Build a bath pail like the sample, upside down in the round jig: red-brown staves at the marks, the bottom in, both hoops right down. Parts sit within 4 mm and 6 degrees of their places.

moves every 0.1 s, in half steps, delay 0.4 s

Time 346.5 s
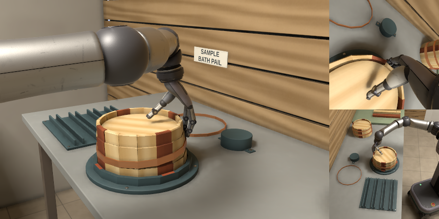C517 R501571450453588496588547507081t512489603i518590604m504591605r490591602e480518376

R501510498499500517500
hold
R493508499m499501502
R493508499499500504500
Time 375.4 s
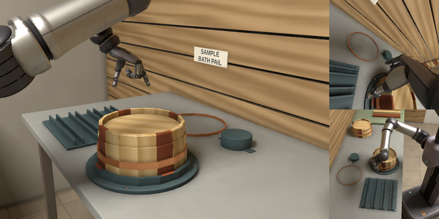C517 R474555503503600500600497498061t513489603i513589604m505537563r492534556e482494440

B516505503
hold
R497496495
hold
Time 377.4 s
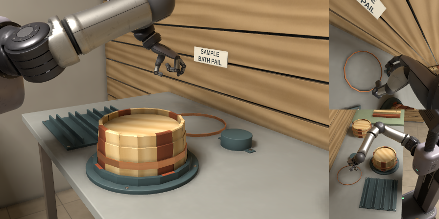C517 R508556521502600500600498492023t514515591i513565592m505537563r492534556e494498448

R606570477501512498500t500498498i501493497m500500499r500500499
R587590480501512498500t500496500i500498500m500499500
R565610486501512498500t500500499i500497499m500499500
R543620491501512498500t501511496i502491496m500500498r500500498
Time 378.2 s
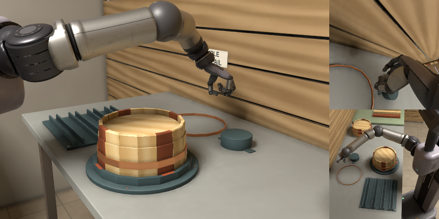C517 R547575514502600499597498477007t514524590i515551591m505536562r492534555e496512451

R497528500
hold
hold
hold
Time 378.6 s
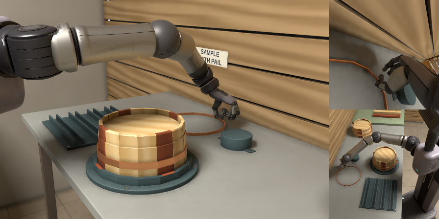C517 R549593513502600499596498473006t515526590i515553592m505537562r492534555e495521456

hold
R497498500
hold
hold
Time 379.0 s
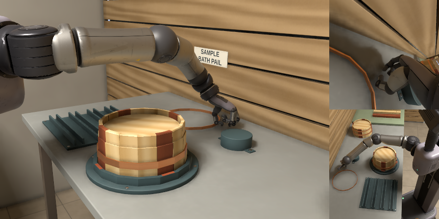C517 R549596513502600499596498472006t515526590i515553592m505537562r492534555e495522457

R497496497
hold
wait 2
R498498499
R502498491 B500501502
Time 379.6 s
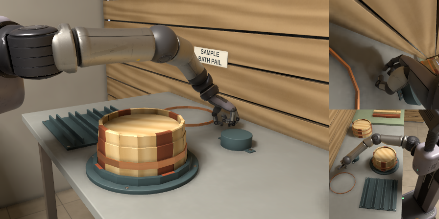C517 R549596513502600499596498472006t515526590i515553592m505537562r492534555e495522457

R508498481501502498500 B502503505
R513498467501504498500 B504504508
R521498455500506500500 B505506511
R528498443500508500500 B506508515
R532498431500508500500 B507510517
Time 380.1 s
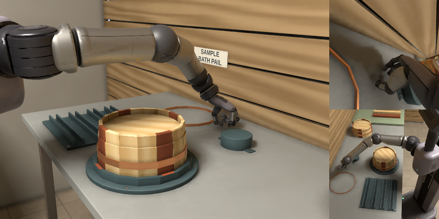C517 R549596513502600499596498473006t515526590i515553592m505537562r492534555e495521457

R537496422498508499500 B507510519
R543498414498510499500e523502436 B508511520
R545498408500510500500 B509512521
R547498407500512500500 B509512522
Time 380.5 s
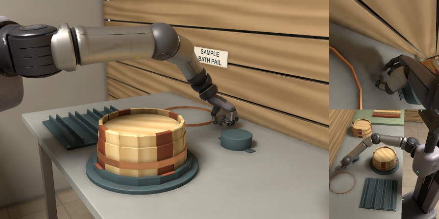C517 R548596515502600500596498473006t515526590i515553592m505537562r492534555e495520458

R545496408500510500500 B508511522
R544498410500510500500 B508511521
R542498413500510500500 B508511520
R537498422500510500500 B507510518
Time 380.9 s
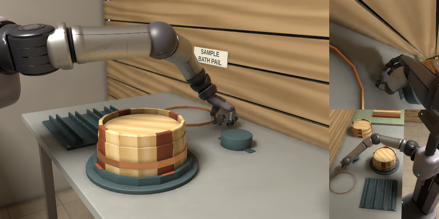C517 R548596515503600499596497473006t515526590i515553592m505537562r492534555e494520459

R534498432498508499500 B506508515
R529498441500506500500 B505507513
R522498453500506500500 B504505510
R513498467 B503504506
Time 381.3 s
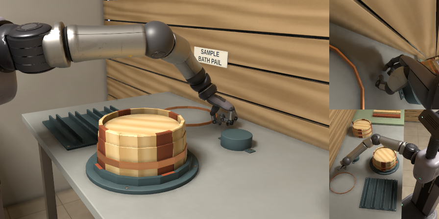C517 R547596515502600499596497473006t515526590i515553592m505537562r492534555e492520460

R508498481 B502502503
hold
hold
hold
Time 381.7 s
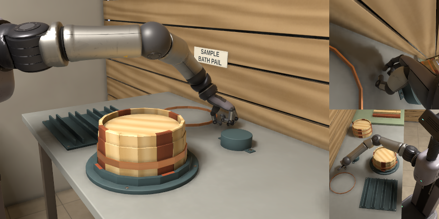C517 R548596514502600499596498473006t515526590i515553592m505537562r492534555e490520460

hold
hold
R491484511500512500500
R484472523500524500500
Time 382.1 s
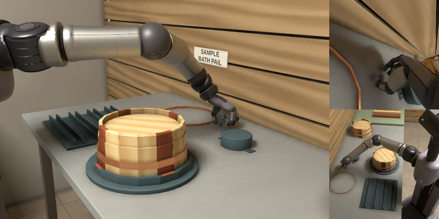C517 R548596514502600499596498473006t515526590i515553592m505537562r492534555e490520460

R473472540500534500500
R465484554500538500500
R461498558500540500500
R462506557498538499500
R472516539498532499500
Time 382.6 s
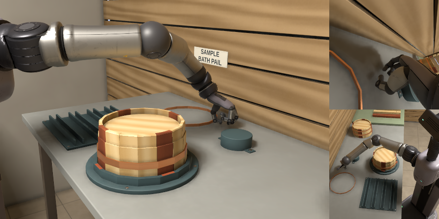C517 R547593516502600499593498465006t515526590i515553592m505537562r492534555e489519465

R482522519500522500500
R492516507500512500500
R497508500500506500500
hold
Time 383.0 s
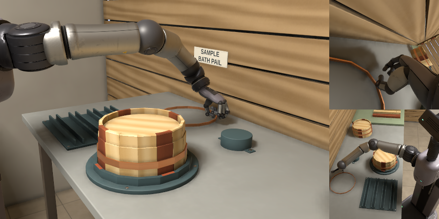C517 R541593526502600498583497444006t515526590i515553592m505537562r492534555e484521480

hold
hold
R497504500501500498500t500505500i500495500
R499510502t500506500
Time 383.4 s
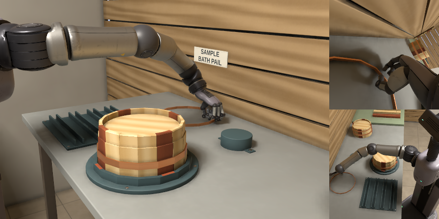C517 R540596527502600498578497437006t515526590i515553592m505537562r492534555e482523483

R499512502i500495500
R497508500t500503500i501494500
R497504500t500502500
R497502500502500501500t500497500i501495500
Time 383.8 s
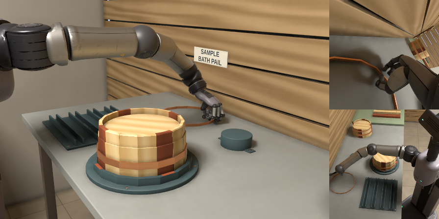C517 R540597527502600498578497437001t514529591i515550592m505537562r492534555e482524484

Rt501507495i501492495m500500499r500500499
Rt503517488i504485487m500500497r500500497
Rt504524481i505481481
Ri505481482m500500497
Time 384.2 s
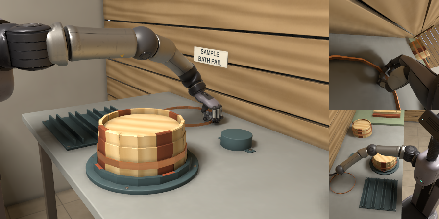C517 R540598527502600499578497437000t515531591i516545592m505537562r492534555e482524484

Rt505525481i506479481m500500497r500500498
Rr500500498
R498496499502500501500m500500497r500500498
R498492499503500503500i506478480r500500498
R498486499507500508500
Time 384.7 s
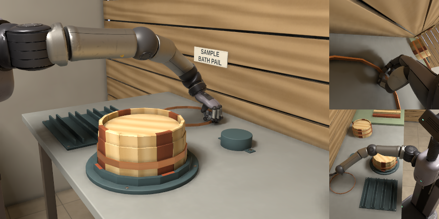C517 R540598528502600499578498437000t515532590i516543591m505537559r492534553e482524484

R498480499510500510500t505525479i506478479m500500498r500500498
R498474499512500514500
R498470499515498517500
R498464499515500517500m500501498r500501499
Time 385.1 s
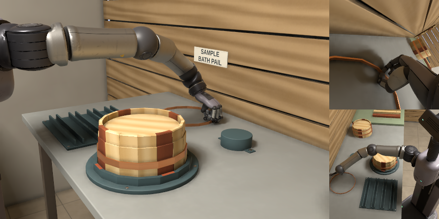C517 R540598528501600500578499437000t515532590i516543592m505537555r492534550e482524483

R498456499515500517500
R497442497
R498426499505500507500e507478475
R498404499r500501499
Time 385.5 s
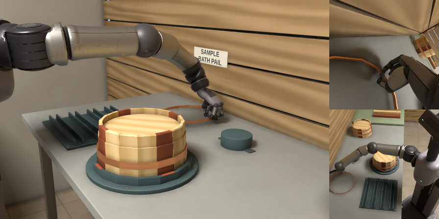C517 R539594528492599507577511438000t515532591i516543592m506537554r492534549e484521479

R498384499
R497370497
R497370497
R497388497
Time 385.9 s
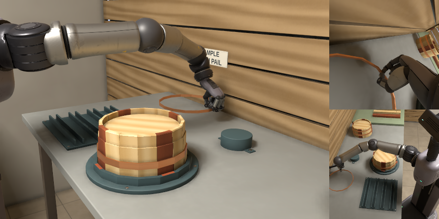C517 R539583528486598512577518438000t515532591i516543592m506538552r492535548e486517475

R497414500
R496450499
R497476500
hold
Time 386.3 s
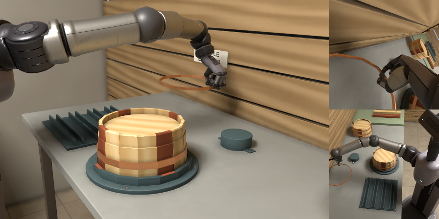C517 R539562528486598512576518438000t515532591i516543592m506538552r492536547e485509473

R498496499
hold
hold
B494500495
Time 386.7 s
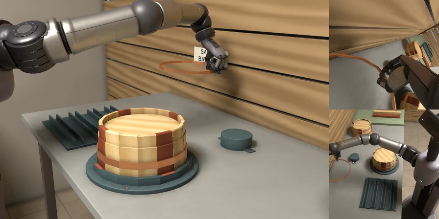C517 R539554528486598512576518438000t515532591i516543592m506538552r492536547e485506474

R497498497502500501500 B483499486
B471499476
B460499467
B450499459
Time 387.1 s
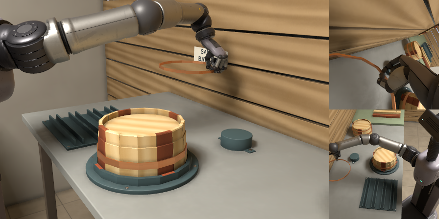C517 R539554528486598512576518438000t515532591i516543592m506538552r492536547e485506472

B443498453
B439499449
B437499447
B437499447
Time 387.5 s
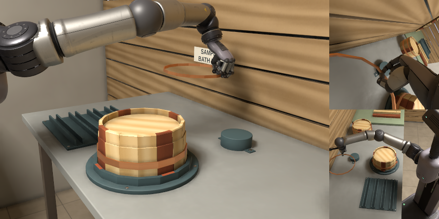C517 R543554500487598513571519432000t515532591i516543592m506538552r492536547e484506445

B439499449
B443500453
B450500459
B459499466
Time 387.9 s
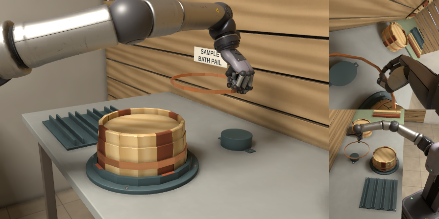C517 R544554447489598515559519422000t515532591i516543592m506538552r492536547e476506402

B470499474
B481499483
R502500507
hold
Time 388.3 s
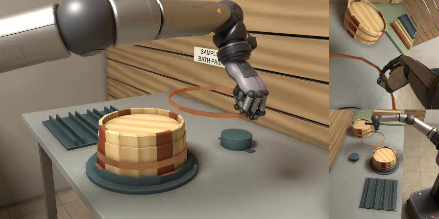C517 R537553401491598517548519414000t515532591i516543592m506538552r492536547e465506368

hold
hold
hold
hold
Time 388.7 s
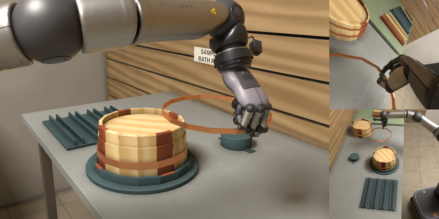C517 R534553387492598517545519413000t515532591i516543592m506538552r492536547e462506361

hold
hold
R487500523500496500500
R477502545500492500500
